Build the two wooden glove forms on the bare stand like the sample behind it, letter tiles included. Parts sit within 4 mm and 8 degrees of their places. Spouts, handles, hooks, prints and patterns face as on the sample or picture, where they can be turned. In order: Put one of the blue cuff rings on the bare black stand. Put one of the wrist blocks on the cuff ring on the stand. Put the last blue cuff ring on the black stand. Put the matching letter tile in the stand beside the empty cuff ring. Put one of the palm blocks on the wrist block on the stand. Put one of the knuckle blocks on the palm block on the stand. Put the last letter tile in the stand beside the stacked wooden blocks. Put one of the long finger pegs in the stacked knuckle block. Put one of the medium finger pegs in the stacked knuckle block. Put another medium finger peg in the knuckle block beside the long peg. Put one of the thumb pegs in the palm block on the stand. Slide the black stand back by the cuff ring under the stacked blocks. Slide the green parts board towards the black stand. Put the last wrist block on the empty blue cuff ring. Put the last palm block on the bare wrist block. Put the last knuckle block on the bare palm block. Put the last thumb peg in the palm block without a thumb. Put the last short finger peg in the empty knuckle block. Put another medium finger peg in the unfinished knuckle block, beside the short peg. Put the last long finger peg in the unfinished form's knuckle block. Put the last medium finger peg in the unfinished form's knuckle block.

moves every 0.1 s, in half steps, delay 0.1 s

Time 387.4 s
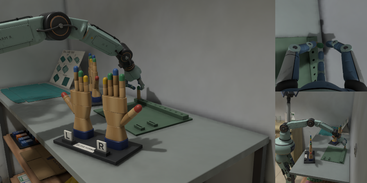C512 R497566578526575560594466502031t500476646i520512647m480511647e422487482

R502506506
hold
hold
Rt500506500i495497500m505497500
Ri496498500m504498500
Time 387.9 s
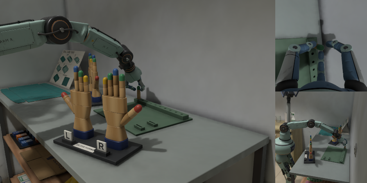C512 R497567579526575561594466502031t500476646i520512647m480511647e423491483

Rt500504499i494496498m506497498
Rt500504500i496498500m504498500
Rt500504500i496497500m504498500
hold
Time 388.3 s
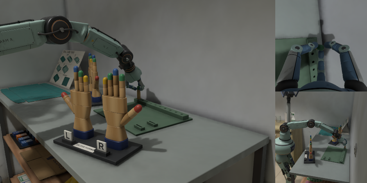C512 R497567579526575561594466502019t500482646i515509646m485509646e423491483

Rt500500499i499499500m501499500
Rt500503498i494497497m506496497
Rt500507496i490494494m510494494
Rt500510496i488493493m512493493
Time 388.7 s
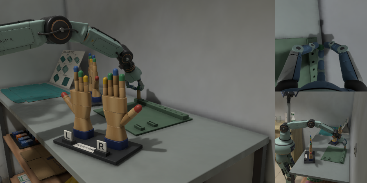C512 R497567579526575561594466502017t500483646i514508647m486508647e423491483

Rt500509496i489494494
Rm510494494
hold
hold
